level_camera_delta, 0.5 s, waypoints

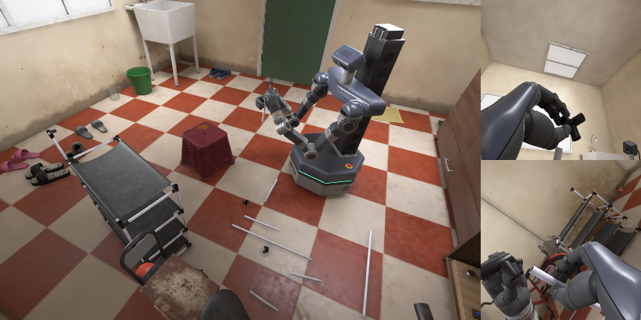R 161 752 1358, 18 -7 -98, -98 -2 -18, 7, tips 16 33 124, 24 54 125, 6 56 125, -10 43 56, -22 42 51. L 186 663 1347, -24 -9 97, 34 92 17, 6, tips 15 -35 124, 24 -59 125, 5 -53 124, -10 -43 56, -22 -42 51. Base. Camera 1392, 1 67 74, 100 -1 0

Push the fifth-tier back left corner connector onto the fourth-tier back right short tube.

R536477509498480497493t502520493i497488494m500493497r500500500l501499500 L528463513480502565494t501481493i497515494m500507496r500500500l501501501 B500500500
